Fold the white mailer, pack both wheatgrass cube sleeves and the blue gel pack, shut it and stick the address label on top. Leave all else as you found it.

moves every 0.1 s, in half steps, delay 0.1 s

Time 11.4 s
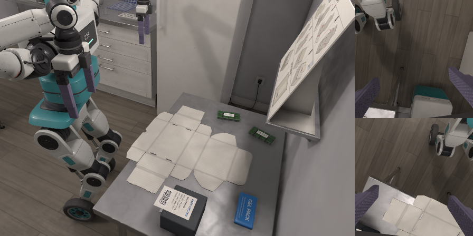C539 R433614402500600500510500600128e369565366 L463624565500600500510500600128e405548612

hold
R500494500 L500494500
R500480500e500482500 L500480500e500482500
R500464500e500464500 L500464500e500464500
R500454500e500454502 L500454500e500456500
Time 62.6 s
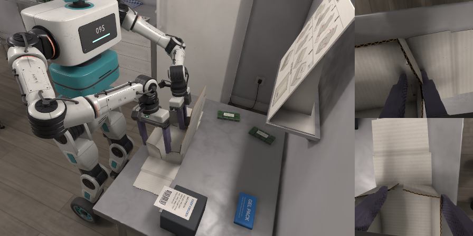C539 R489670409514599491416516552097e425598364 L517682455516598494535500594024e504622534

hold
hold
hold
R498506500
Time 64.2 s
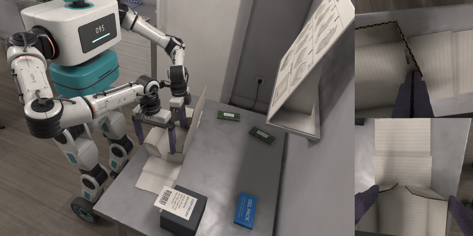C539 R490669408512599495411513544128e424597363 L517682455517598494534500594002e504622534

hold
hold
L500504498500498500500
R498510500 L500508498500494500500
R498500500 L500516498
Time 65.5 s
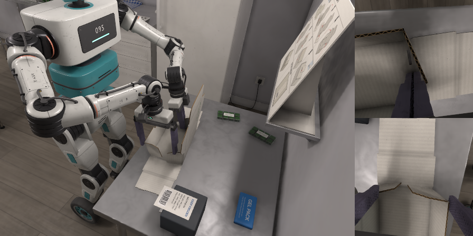C539 R491669407512599495410513541127e425597364 L517683454519598494532500595002e504623533

R502516498 L501500504501500506540
R504518497501502504500 L504498507501500506540
R505518497501502504492 L504498509501500504540
R505518495501502506500 L506498507500500502540
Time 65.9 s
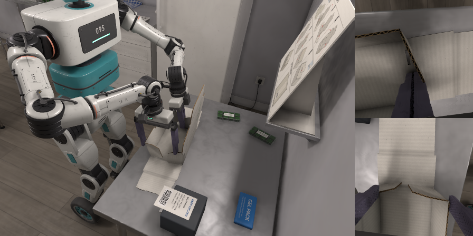C539 R493669407513599495410514542128e425597364 L517682455517598494532500595004e504622534

R505516495501502506482 L502500502500500502532
R505514497501504504500
R502514498
R502514498501502506495
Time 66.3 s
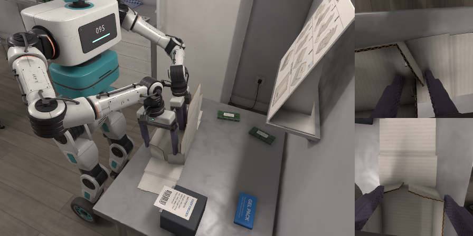C539 R494669406514599494411515543109e426598365 L517682456516599494532500595046e504622534

hold
L502502498500500500477
L499502496
L499502494
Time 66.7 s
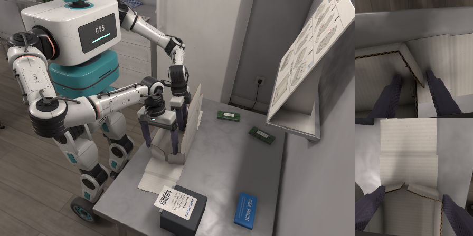C539 R495669406514599493411515543105e426598365 L517682456516598494532500595046e504622534

L499502494
hold
hold
hold
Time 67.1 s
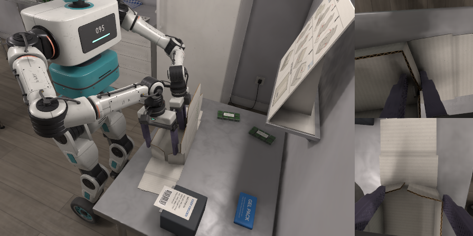C539 R495669406514599493411515543105e426598365 L517682455516598494532500595023e504622534

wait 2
R500510498 L506502499500498500500
R502508498 L510502498500496500500
R504508497
L502500498500500500476
hold
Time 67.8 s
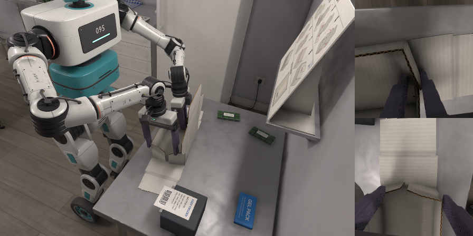C539 R495669406513599494411514543105e427597365 L518682455516598495530500595023e504622533

hold
hold
R498506500
R498490502 L502504498
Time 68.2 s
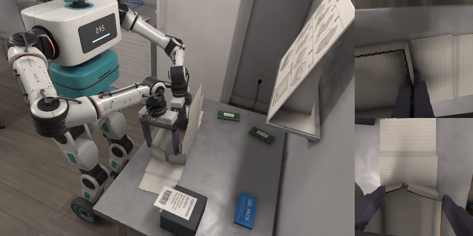C539 R495669406513599494411514543105e427597365 L518682454517598495531500595002e504622533

R500472498505504503460 L500508498
R500464463518522507460e476484483 L500520498
R497472427531546510460e457486472 L500534498
R495484407531564512460 L498536500
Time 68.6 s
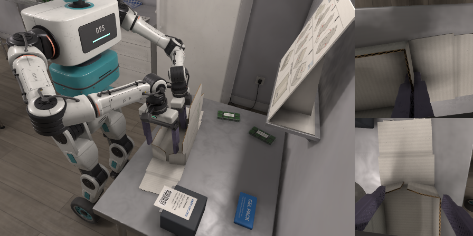C539 R495663401509600501416506555088e422595362 L518682454517598494530501595003e504622532

R490498406521572512460
R484510415506578511460
R477520421496580511460
R476532423492582512463
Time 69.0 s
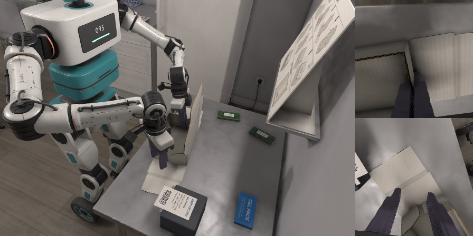C539 R491663382505599510459493591026e414595358 L518683454518598494530500595003e504622532

R478544425490580512500
R479560429490578510500e487508497
R483572436491570506500
R492562463495542503500
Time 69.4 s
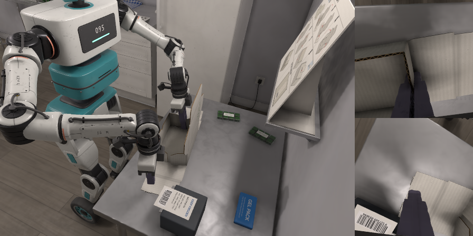C539 R486674366501600502519498598000e411598357 L518683454518598494530500595002e504623532

R498548492
R505534503498502500500
R503526505
R506516509
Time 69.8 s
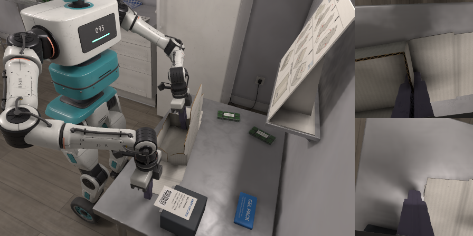C539 R485683364500600500531500595000e412601358 L518683454518598495530500595002e504623532

R506506511
R510504518
R510504520
R508502519
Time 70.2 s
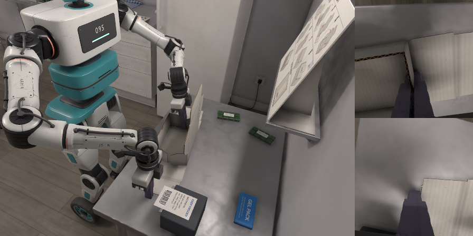C539 R485684365500600499531501595000e413602359 L518683454518598495530500595002e504622532

R508496519
R508488519
R510476520
R514460526
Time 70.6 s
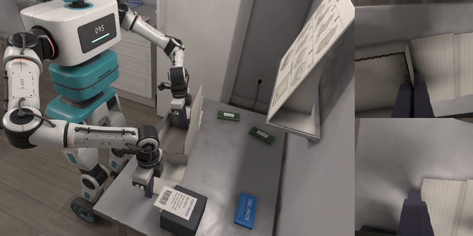C539 R485682365499600498531503595000e413601359 L519683454518598495530500595002e504623532

R515450532
R519448541
R521454551
R524466558
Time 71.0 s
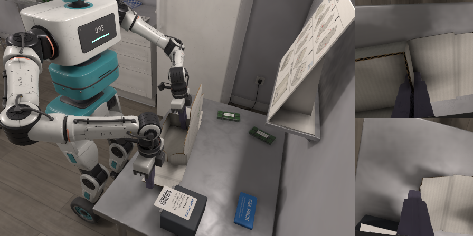C539 R486673369499600498531502595000e414598358 L519683454518598495530500595002e504622532

R525478562e524488509
R523492559
R520498547505500497500
R510480520517500494500
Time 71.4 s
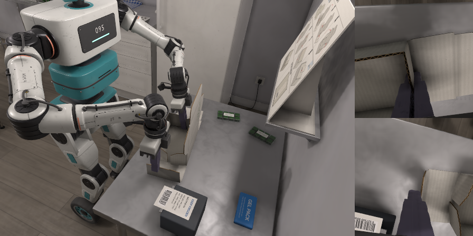C539 R491666383500600500531500595000e420596361 L519683454518598495530500595002e504622532

R501462496529500492528
R493478467538500488500
R487504448544500487500
R485516440544500487500
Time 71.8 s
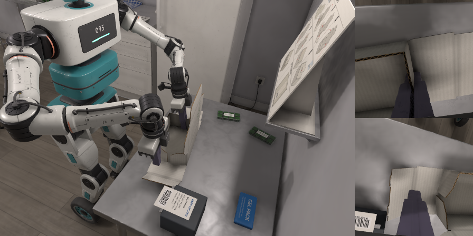C539 R490661380507597522530476593013e409597357 L519683454518598495530500595002e504622532

R487516446544500487500
R491520465544500487500
R497526484546500486500
R503528493546500486500
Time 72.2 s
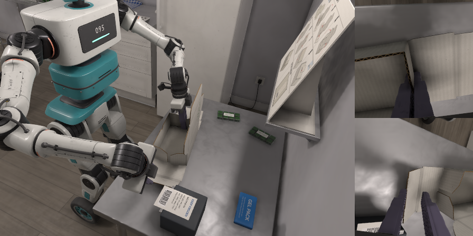C539 R487665370517582554525443578028e405604357 L519683454518598495530500595002e504622532

R503526493546500486500
R501520496532500489500
R502510498513500495500
hold
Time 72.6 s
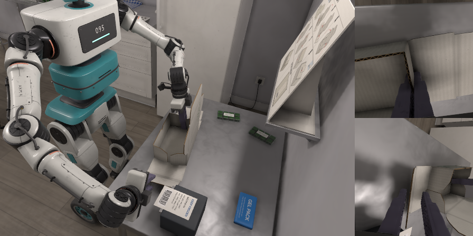C539 R487669369524562575519421559028e411611361 L519683454518598495530500595002e504622532

hold
hold
hold
R504504497
R503506495
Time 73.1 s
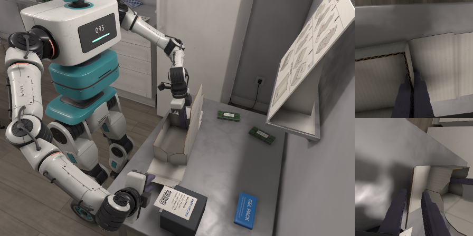C539 R487669369524562575519421559028e412611361 L519683454518598495530500595002e504622532

hold
hold
R504496499500500500540
R501460506493492497540
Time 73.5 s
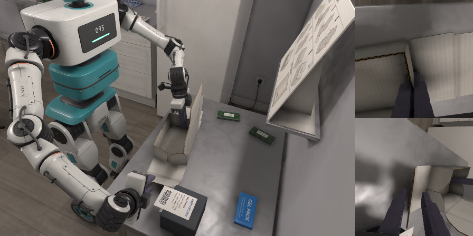C539 R487669369524562575519421559028e412611361 L519683454518598495530500595002e504622532

R499426516482482493540e468458474
R505436532467464487540e479452480
R509464543451448480540e498460488
R516482546444442477522e509466494
